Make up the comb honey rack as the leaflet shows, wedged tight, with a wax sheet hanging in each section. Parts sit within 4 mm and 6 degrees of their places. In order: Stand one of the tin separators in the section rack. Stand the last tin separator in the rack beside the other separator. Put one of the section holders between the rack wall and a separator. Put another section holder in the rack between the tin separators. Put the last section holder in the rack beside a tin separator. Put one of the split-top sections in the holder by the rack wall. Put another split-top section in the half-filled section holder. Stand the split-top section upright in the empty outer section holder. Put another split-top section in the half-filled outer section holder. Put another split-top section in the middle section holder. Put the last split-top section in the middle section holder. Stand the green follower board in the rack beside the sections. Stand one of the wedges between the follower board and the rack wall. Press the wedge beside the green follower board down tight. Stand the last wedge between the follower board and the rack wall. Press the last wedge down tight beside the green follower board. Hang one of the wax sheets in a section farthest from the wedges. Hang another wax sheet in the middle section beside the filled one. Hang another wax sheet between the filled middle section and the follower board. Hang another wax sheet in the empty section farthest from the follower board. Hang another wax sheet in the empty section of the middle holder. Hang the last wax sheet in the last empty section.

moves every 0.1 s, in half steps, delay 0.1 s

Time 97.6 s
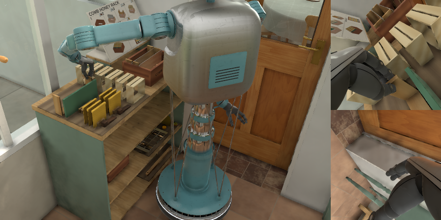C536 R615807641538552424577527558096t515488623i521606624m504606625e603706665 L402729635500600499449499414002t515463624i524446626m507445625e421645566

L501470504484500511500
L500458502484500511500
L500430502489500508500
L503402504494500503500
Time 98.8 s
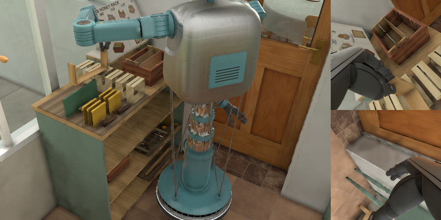C536 R615807641539552424577527558096t515488623i521606624m504606625e603706665 L425698656491598485449482416002t515464625i524447626m507446624e419641572

L589502572498500500500
L589500572
L589500572t504475490i497511495
L589498572498500502500e511510593
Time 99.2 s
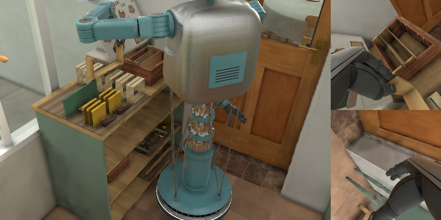C536 R615807641538552424577527558096t515488623i521606624m504606625e603706664 L444698671491598484449481416002t515464625i524447626m507446624e418645588

L587500573e518506598
L587500573e526508599
L589500572498500500500e534508598
L589498572e542506596
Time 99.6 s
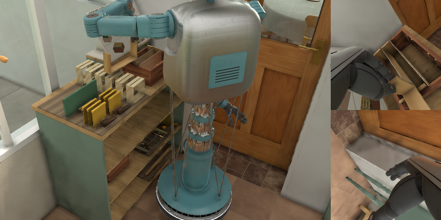C536 R615807641538552424577527558096t515488623i521606624m504606625e603706665 L462698687490598482450480416002t515464625i523447625m507446624e422648609

L589500570e550506595
L587500571500502502500e555502590
L587500573498502502500e565498589
L589500572e573498583
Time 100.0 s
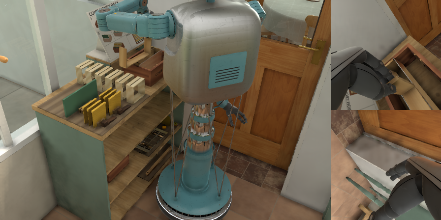C536 R615807641538552424577527558096t515488623i521606624m504606625e603706665 L481698703489598481449478417002t515464625i523447625m507446624e433648629

L589502570e580498578
L584504569500500500500
L568508558
L550510542500500502500
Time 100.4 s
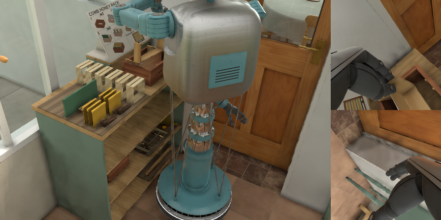C536 R615807641538552424577527558096t515488623i521606624m504606625e603706664 L500698718489597480449477417002t515464625i523447625m507446624e450648647

L526508522
hold
hold
hold
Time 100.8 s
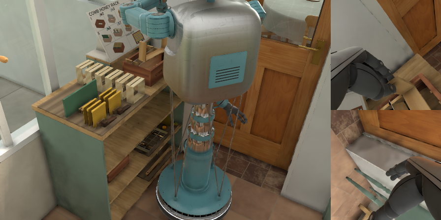C536 R615807641538552424577527558096t515488623i521606624m504606625e603706664 L504700722488597480449476417002t515464625i523447625m507446624e458648652

L500504500498496498500
L500506500496494499500
L498508500496494499500
L500508500498496498500
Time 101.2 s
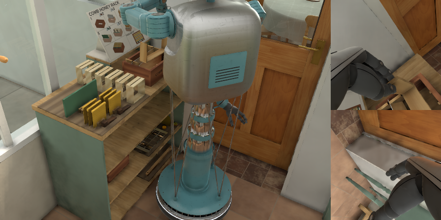C536 R615807641538552424577527558096t515488623i521606624m504606625e603706664 L504701722489597478452476416002t515464625i523447625m507446624e458649652

L500506500
L500506500500498500500m499508496
L500508500
L500510500
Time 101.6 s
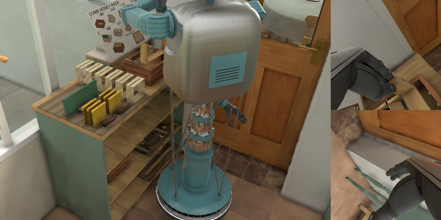C536 R615807641538552424577527558096t515488623i521606624m504606625e603706664 L504702722490597477453476415002t515464625i523447625m506446624e458650652

L500512500
L500510500
L500506500
hold
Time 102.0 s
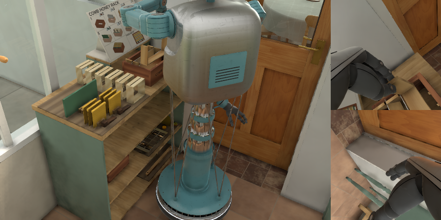C536 R615807641538552424577527558096t515488623i521606624m504606625e603706664 L504704722490597478453476415002t515464625i523447625m506446624e458651652

hold
hold
L502502502
L503506504498502500500
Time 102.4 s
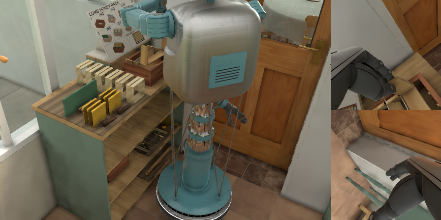C536 R615807641538552424577527558096t515488623i521606624m504606625e603706664 L504705722490597478453476415002t515464625i523447625m506446624e458651652

L502510502
L500510500500500498500
L500512502
L498514502
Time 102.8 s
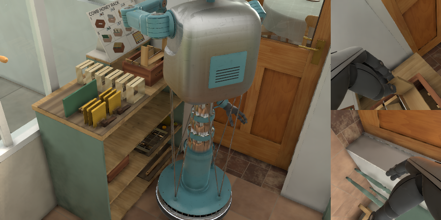C536 R615807641538552424577527558096t515488623i521606624m504606625e603706664 L505707722491597477452476416002t515464625i523447625m506446624e459652652

L500514502
L498512500
L498510498502500500500
L495508497504500499500
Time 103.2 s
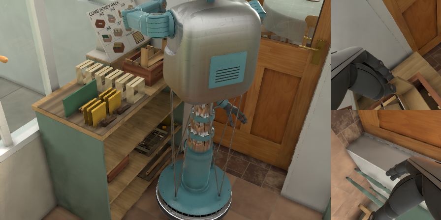C536 R615807641538552424577527558096t515488623i521606624m504606625e603706664 L505710722491597477452476415002t515464625i523447625m506446624e460654652

hold
hold
L500500500
Lt504475489m499507497
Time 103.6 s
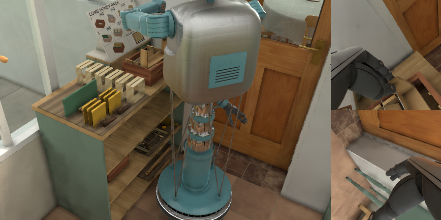C536 R615807641538552424577527558096t515488623i521606624m504606625e603706664 L504710722492597479452478415002t515464625i523447625m506446624e458655651

L500502498
L497516496504500497500
L495532493507500495500
L495548493505500495500e488524486
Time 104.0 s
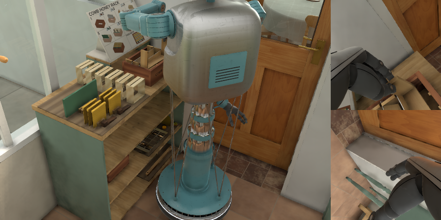C536 R615807641538552424577527558096t515488623i521606624m504606625e603706664 L504713722493598481452480415002t515463624i523446625m505446625e458656650

L500556498e503524493
L500556500e510524496
L500548500
L500536500
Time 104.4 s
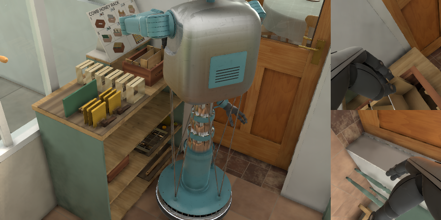C536 R615807641538552424577527558096t515488623i521606624m504606625e603706665 L503724721494598483452482414002t515463624i523446625m505445625e457661648

L500526500t503481493i499508497m500505498
L500514500t501493498i500503499m500502499
Lt500501500i500499500m500499500
Lt500501500m500499500
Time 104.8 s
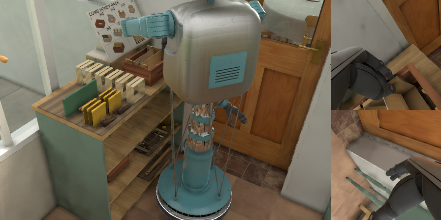C536 R615807641538552424577527558096t515488623i521606624m504606625e603706665 L504729721495598483451482414004t515465625i524446626m506445625e459664648

Lt500501500i499498500m500498500
Lt500501500i499498500m500498500
Lt500505499i500492500m500494500
Lt500504499
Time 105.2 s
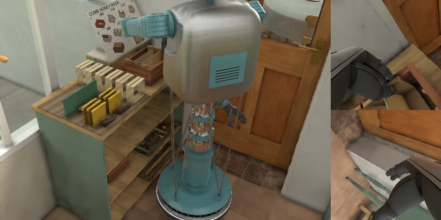C536 R615807641538552424577527558096t515488623i521606624m504606625e603706665 L503729721494598483452482414009t514467625i523443626m506442625e459664648

Lt501502500i501495500
Lm501498500
hold
hold
L498474498t500505500i500495500m500495501
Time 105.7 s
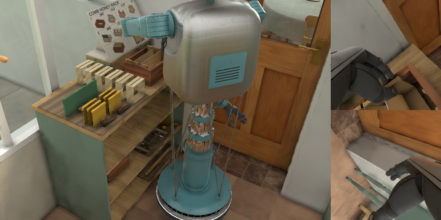C536 R615807641538552424577527558096t515488623i521606624m504606625e603706665 L503729721494598483452482414017t515470625i524437626m506437625e459664648

L490450491500496500500t500511500i500489500m500489501
L464458465502484502500t500515500i500485500m500485500
L435484436504472501500t500514500i500486500m500486500
L418496422504466501500
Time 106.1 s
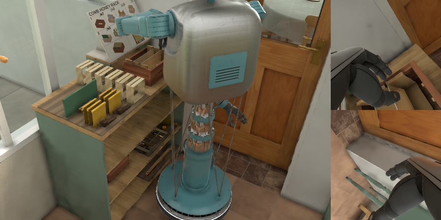C536 R615807641538552424577527558096t515488623i521606624m504606625e603706665 L498722716495599484459483411042t515482625i524424626m506424625e452661645

L416500421502464502500m500496500e418494420
L418500422502464502500e427490417
L418498422502466502500
L418500422502466502500
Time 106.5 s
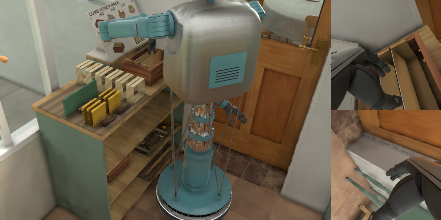C536 R615807641539552424577527558096t515488623i521606624m504606625e603706665 L481721699498599486484486402054t515488625i524418626m506418626e434660627

L418500422502466502500
L418498422504466501500
L418498422502464502500
L418500422502464502500
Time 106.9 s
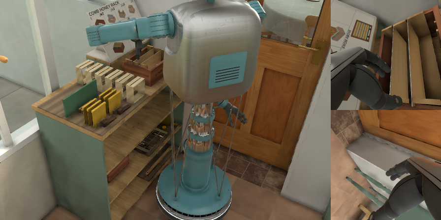C536 R615807641538552424577527558096t515488623i521606624m504606625e603706665 L463721683500599489509489401054t515488625i524418626m506418626e424659607

L419500424503466504500
L417500425503466504500
L413498429504464501500
L408498444504462501500
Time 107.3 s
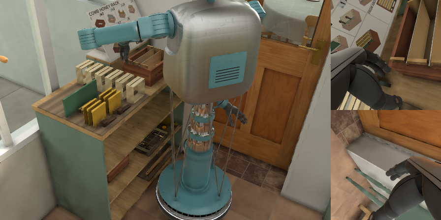C536 R615807641538552424577527558096t515488623i521606624m504606625e603706665 L445721666501600492535492407055t515488625i524418626m506418626e420654586

L401500464503462504500
L395500489503462504500
L394500507504464501500e498488502
L392500522504464501500e497496519
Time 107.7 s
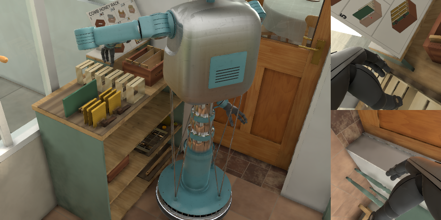C536 R615807641538552424577527558096t515488623i521606624m504606625e603706665 L424720660501600495560495420055t515488625i524418626m506418626e420649575

L394500532505464503500
L396502535505466503500
L401504537505468503500
L418508530503472504500
